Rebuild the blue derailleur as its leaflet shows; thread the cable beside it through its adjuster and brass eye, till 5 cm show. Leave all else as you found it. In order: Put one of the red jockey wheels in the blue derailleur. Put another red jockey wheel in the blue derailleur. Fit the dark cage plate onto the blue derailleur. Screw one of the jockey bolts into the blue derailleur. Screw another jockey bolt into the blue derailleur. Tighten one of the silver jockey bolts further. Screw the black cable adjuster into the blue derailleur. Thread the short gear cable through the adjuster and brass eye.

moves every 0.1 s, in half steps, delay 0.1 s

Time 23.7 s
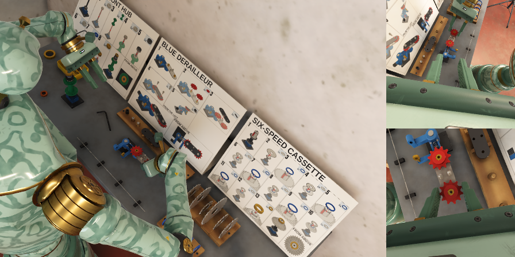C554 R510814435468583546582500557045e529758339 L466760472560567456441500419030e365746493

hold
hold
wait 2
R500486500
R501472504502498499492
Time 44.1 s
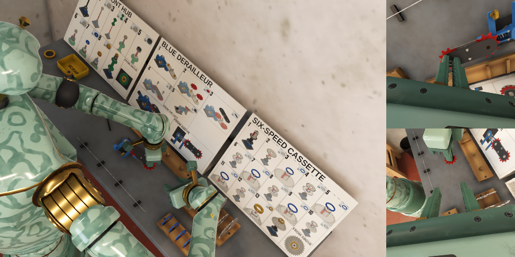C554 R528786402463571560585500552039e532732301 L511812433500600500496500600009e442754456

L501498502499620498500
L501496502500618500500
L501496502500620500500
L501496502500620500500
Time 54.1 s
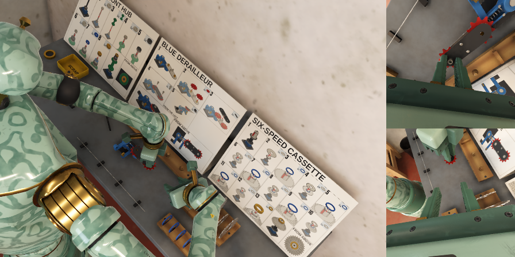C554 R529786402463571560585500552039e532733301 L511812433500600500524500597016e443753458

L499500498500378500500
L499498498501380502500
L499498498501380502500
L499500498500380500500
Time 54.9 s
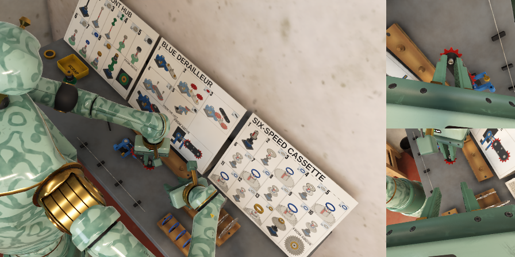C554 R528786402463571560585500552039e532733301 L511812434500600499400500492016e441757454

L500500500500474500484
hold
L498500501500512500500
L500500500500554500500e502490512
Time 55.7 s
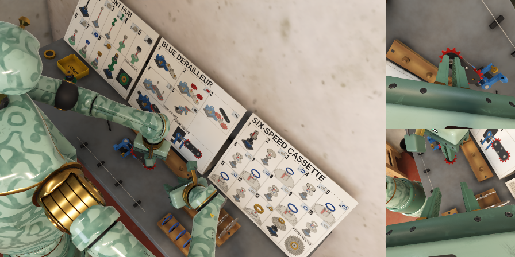C554 R528786402463571560585500552039e532732301 L511812433500600500408500540008e442756455

L500500500498620501500
L501498502498620501500
L501498502500620500500
L501498502499620498500
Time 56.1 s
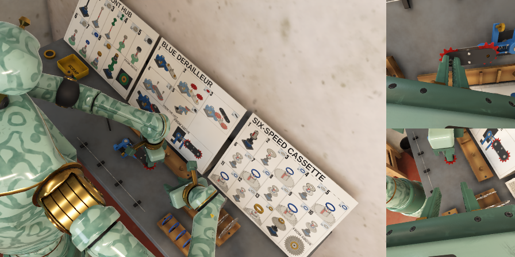C554 R528786402463571560585500552039e532732301 L511812433500600500473500596008e443754457

L501498502499620498500
L501498502499620498500
L501498502500620500500
L501498502500620500500
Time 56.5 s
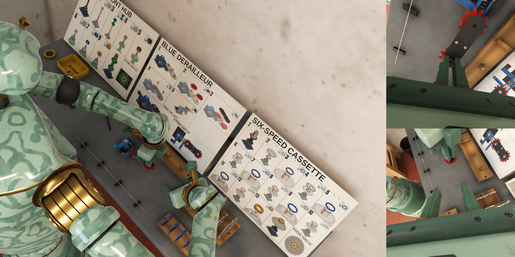C554 R528786402463571560585500552039e532732301 L511812433500600499558501582008e443753458

L501498502500622500500
L501498502499620498500
L501498502499620498500
L501498502499620498500
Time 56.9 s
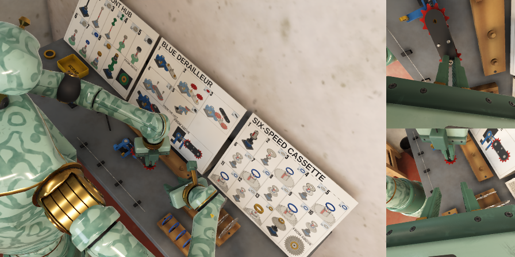C554 R528786402463571560585500552039e532732301 L511812433500600499600500506008e443751459

L501498502499620498500
L501498502499620498500
L501498502499620498500
L501496502499620498500
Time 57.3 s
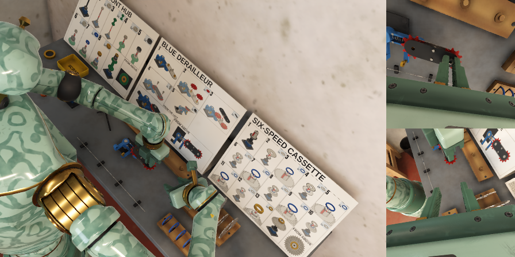C554 R528786402463571560585500552039e532732301 L511812433500600499567499426008e444750460

L501496502499620498500
L501496502499620498500
L501496502499620498500
L501496502499620498500
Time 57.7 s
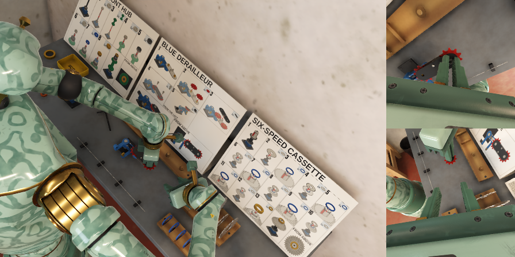C554 R528786402463571560585500552039e532732301 L511812433499600499485499401008e444750461

L501496502499612498500
L501496502500572497500
L501496502502528499510
L501496502500504500507
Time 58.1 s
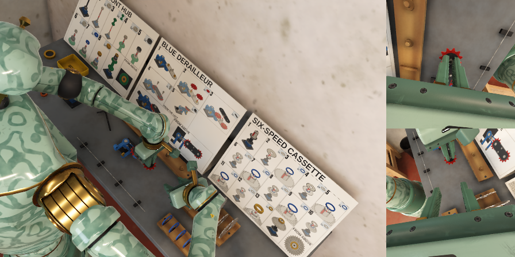C554 R529786402463571560585500552039e532732301 L511812433500600499429499429008e444749461

hold
hold
hold
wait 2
L500490500500476500500
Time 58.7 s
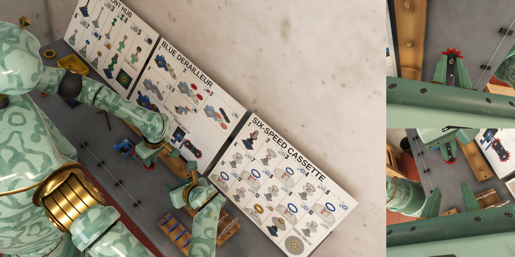C554 R529786402463571560585500552039e532732301 L511812434500600499428499431015e444749461

L500478500500450500500
L498468504502422499500
L494466512503400500500
L489476527501388502500e494486528
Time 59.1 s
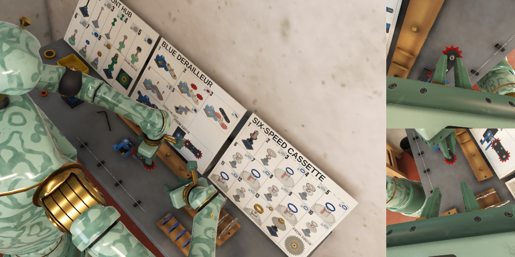C554 R529786402463571560585500552039e532732301 L511807434500600500464500407015e444748463

L485490543501386502500
L481498553500388500500
L480502558500388500500
L478504556498388501500
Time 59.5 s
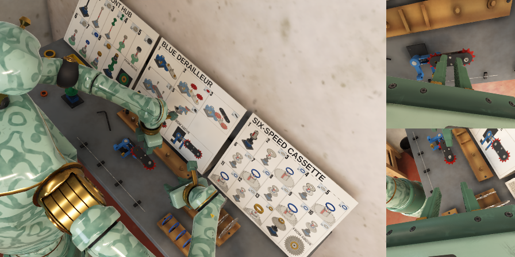C554 R529786402463571560585500552039e532733301 L508805444500600499545500411015e441746470

L480502552500388503500
L480502555501386502500
L480502558501386502500
L480504558501388502500
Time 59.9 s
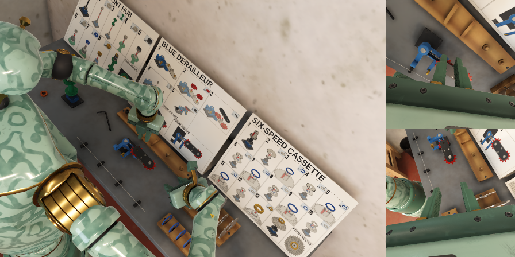C554 R529786402463571560585500552039e532732301 L504806456500600499596500474015e435746477

L480504555501388502500
L480502555500388500500
L480502558500388500500
L481502556501388502500
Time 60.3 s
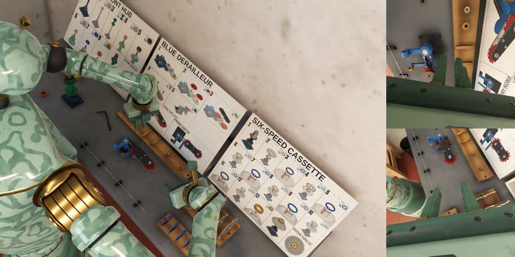C554 R529786402463571560585500552039e532732301 L500807468500600498584501554015e429745483

L481504553501388502500
L480504555501388502500
L480506555501388502500
L482510548502386499500
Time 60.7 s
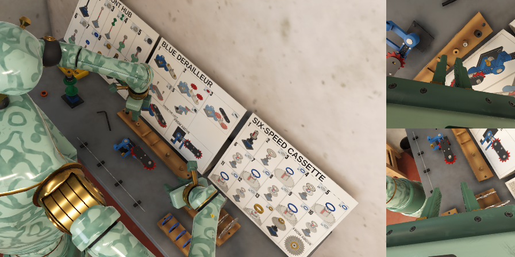C554 R529786402463571560585500552039e532732301 L496808480500600499517501599015e424744487

L484518538502386499500
L490526523501388502500
L496530511501392502500
L498524501500412500500
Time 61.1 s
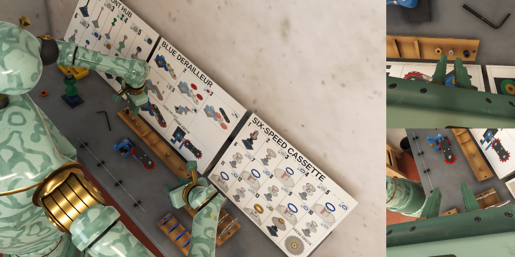C554 R528786403463571560585500552039e532732301 L493811487500600499446501584015e421744489

L497518500502436499500
L499508498502466499500
L500502500500488500500
hold
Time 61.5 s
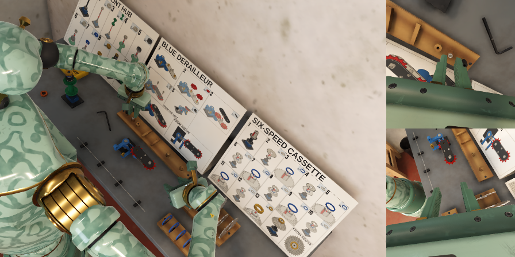C554 R528786402463571560585500552039e532732301 L493815487500600500412500548015e422746487

hold
L499514498
L499530498
L499532498
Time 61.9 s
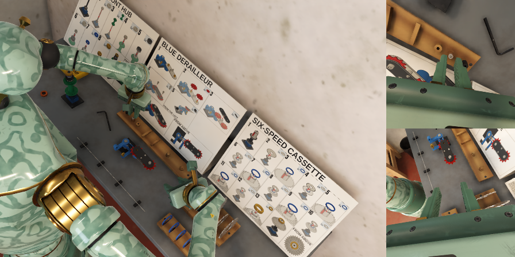C554 R528786402463571560585500552039e532732301 L493818487500600500412500548015e422746487

L498524501
L499514498
L499504498
hold
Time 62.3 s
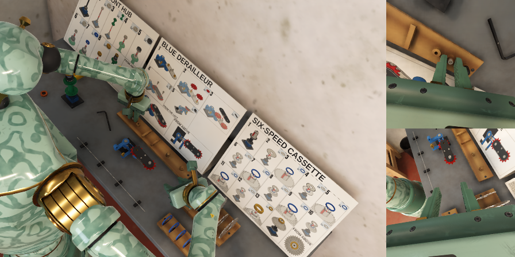C554 R528786402463571560585500552039e532732301 L493822487500600500412500548015e423749485

L500498500501500502484
hold
hold
hold
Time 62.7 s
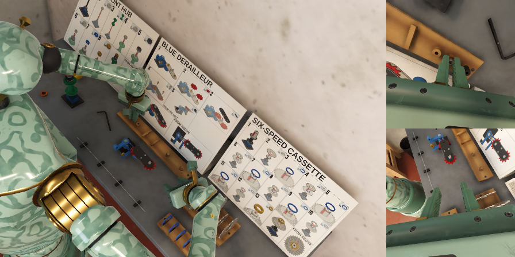C554 R529786402463571560585500552039e532732301 L493822487500600500412500548008e423748485

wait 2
L500486500
L499468498
L501450494
L502442483
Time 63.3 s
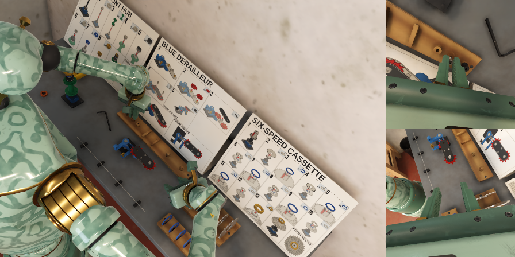C554 R529786402463571560585500552039e532732301 L493819487500600500412500548009e422747486

L507444458
L510454433
L515472416500500500500
L516490408
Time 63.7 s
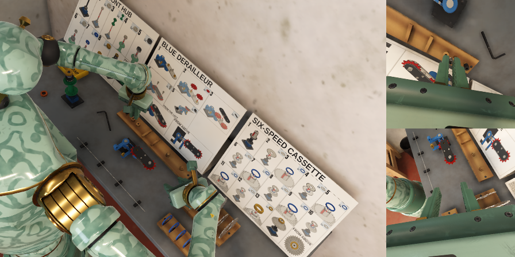C554 R528786402463571560585500552039e532733301 L495807476500600501412500548009e423744488

L514500406
L513500408
L511500414
L511502424
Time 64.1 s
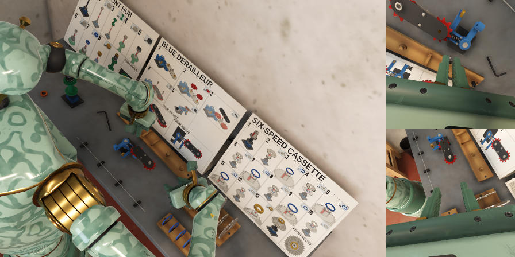C554 R529786402463571560585500552039e532733301 L498806457500600501412500548009e429745483

L509510444
L506516467499500498500
L502512486
hold
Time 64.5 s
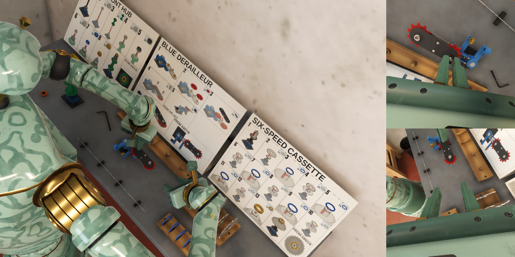C554 R529786402463571560585500552039e532732301 L499808447500600500412500548009e434747477

hold
hold
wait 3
L499502498
L497504497
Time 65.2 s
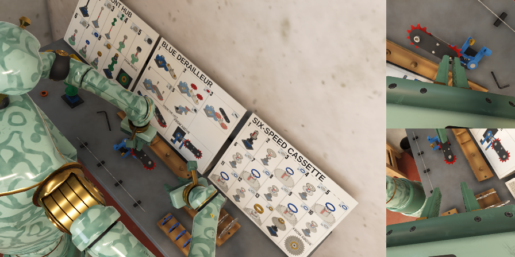C554 R529786402463571560585500552039e532732301 L499809446500600500412500548009e434747477

L497504497
L497504500
hold
L497500500
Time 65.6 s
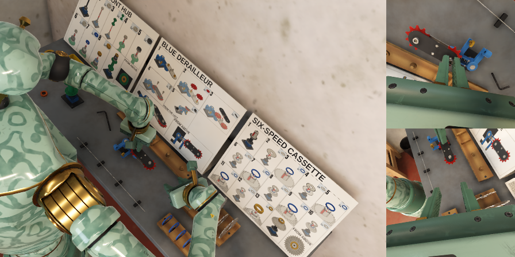C554 R529786402463571560585500552039e532732301 L499810446500600500412500548009e433748477

L499500498
L499502498
L499504498
L500506500
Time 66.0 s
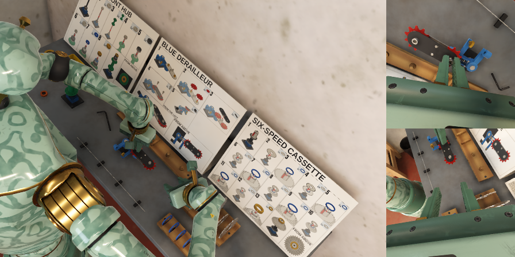C554 R529786402463571560585500552039e532732301 L499810446500600500412500548009e433748477

L500504500
hold
hold
L499500498500546500500
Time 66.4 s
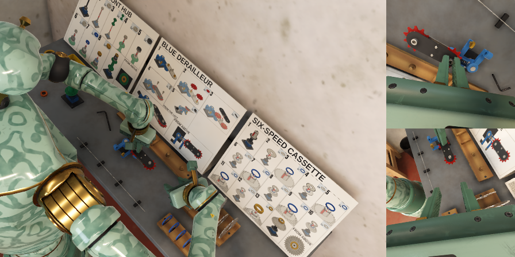C554 R529786403463571560585500552039e532732301 L499811446500600500412500548009e433749476

L499500498500594500500
L499500498500612503500
L499500498500614503500
L499500498500614500500
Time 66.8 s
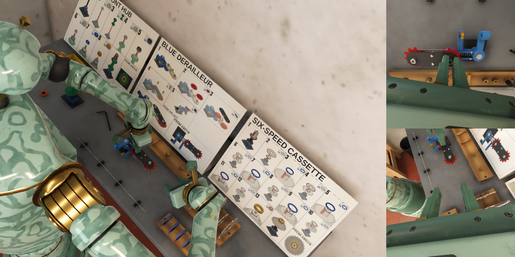C554 R528786403463571560585500552039e532732301 L499811446500600500459500591009e433748476

L499500498500614500500
L499500498500614500500
L499500498500614503500
L500500497501614502500
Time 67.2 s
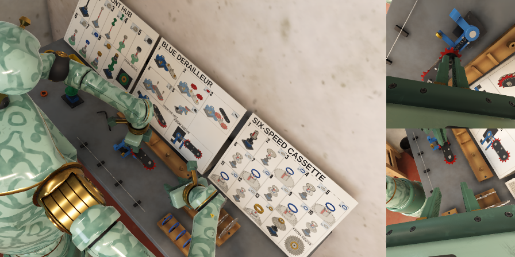C554 R529786403463571560585500552039e532732301 L499811446501600500541500591009e433748477

L500500497500614500500
L500500497498614501500
L500500497498614501500
L499500498498616501500
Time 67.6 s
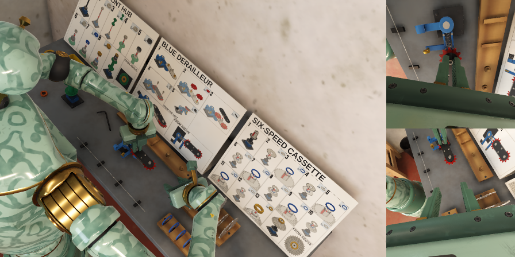C554 R528786403463571560585500552039e532732301 L499811446500600500596500529009e433748477

L499500498500614500500
L499500498500614500500
L497500497498614501500
L497500497498614501500
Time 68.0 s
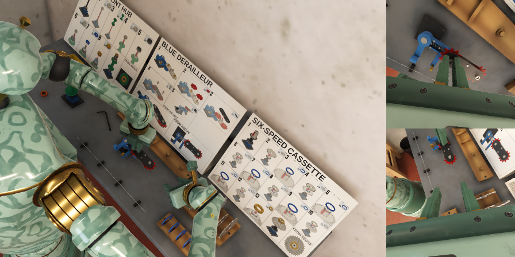C554 R529786402463571560585500552039e532732301 L499812446501600501590500457009e433748477

L497500497498614501500
R499498498 L497500497498614501500
L497500497498614501500
L499500498500614500500
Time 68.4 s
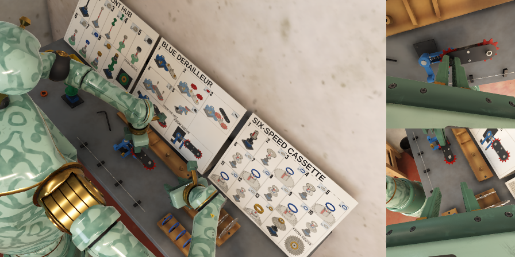C554 R529786402463571560585500552039e532732301 L499812446501600500528500404008e433748477

L499500498500614500500
L499500498498616501500
L499500498500608503500
L499500498501566502500
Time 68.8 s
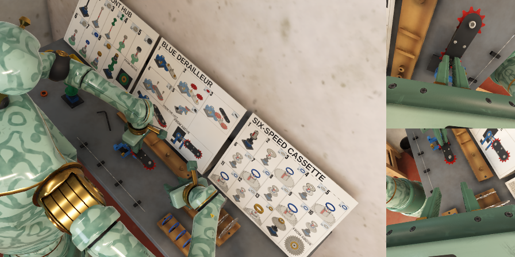C554 R529786402463571560585500552039e532732301 L499812446501600500446500416008e433748477

L499500498500524500500
hold
hold
L499500498500450500510
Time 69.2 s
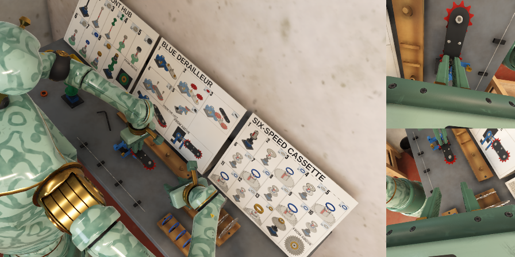C554 R529786402463571560585500552039e532732301 L499812446500600500424500435008e434748477

L499500498499400498507
L499500498499380498500
L498500501500380500500
L498500501500380500500
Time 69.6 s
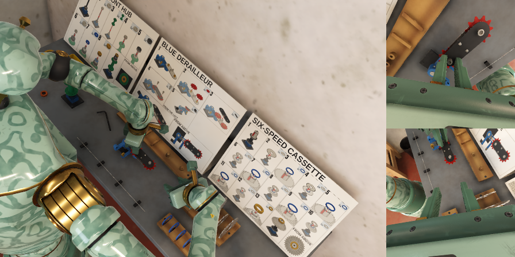C554 R529786402463571560585500552039e532732301 L499812445501600500471500404015e433748477

L500500500502378499500
L500500500502378499500e499506496
L500498500500380500500
L498500501500380500500
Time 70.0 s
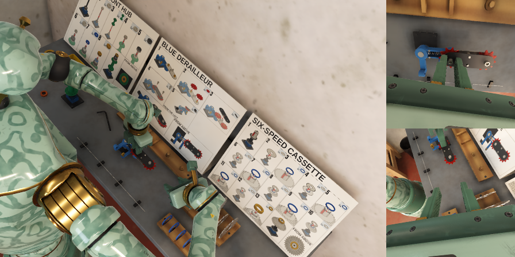C554 R529786402463571560585500552039e532732301 L499812446501600500566500425015e433748477

L501500502502378499500
L500500500502378499500
L500498500500380500500
L500498500500380500500
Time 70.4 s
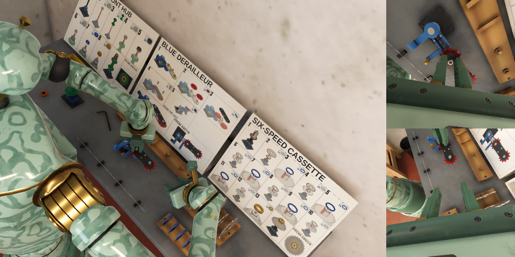C554 R529786402463571560585500552039e532732301 L499812446501600500600499493015e433748476

L500500500500380500500
L497500500500380500500
L497500500500380497500
L500498500502378499500
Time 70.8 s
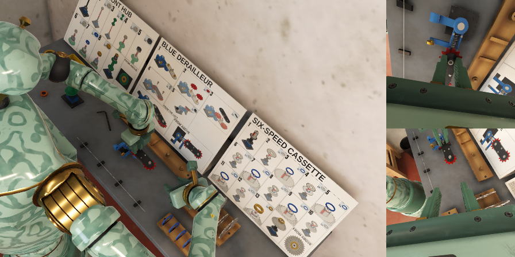C554 R529786402463571560585500552039e532732301 L499812446500600500560500580015e433748476

L500500500500378500500
L500498500499378498500
L500500500499380498500
L499500498500380500500e496508495
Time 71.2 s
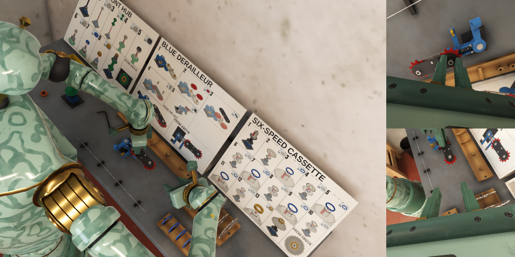C554 R529786402463571560585500552039e532732301 L499812446501600500474500597015e433748476

L499500498500380500500
L500498500500378500500
L498498501502378499500
L497500500502380499500
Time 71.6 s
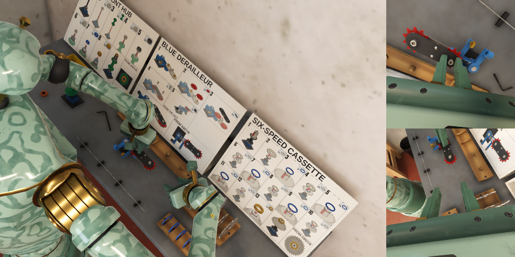C554 R529786402463571560585500552039e532732301 L499812446500600500408500540015e433749476

L499500498500388500500
L500500500499428498500
L500498500500474500485
L499500498500498500500
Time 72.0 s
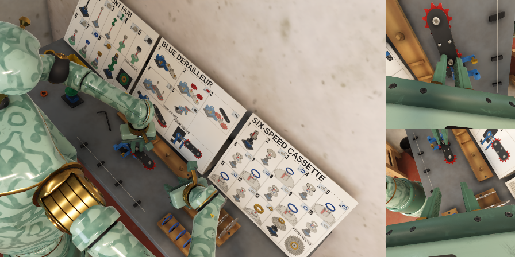C554 R529786402463571560585500552039e532732301 L499812446500600500403500476015e433749476

L499498498500512500500
L499498498500554500500
L499498498500596500500
L499498498500618500500
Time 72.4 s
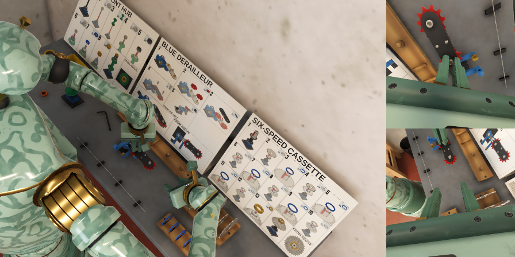C554 R529786402463571560585500552039e532732301 L499812446500600500400500502009e433749476

L499498498500620500500
L499498498498620501500
L499498498500622503500
L499498498501620502500
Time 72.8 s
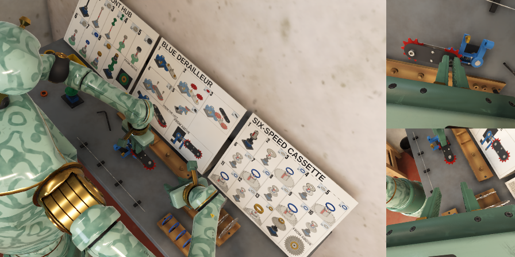C554 R529786402463571560585500552039e532732301 L499812446500600500439500579009e433749476

L500498500500620500500
L500498500498620501500
L500498500500620500500
L500498500500620500500
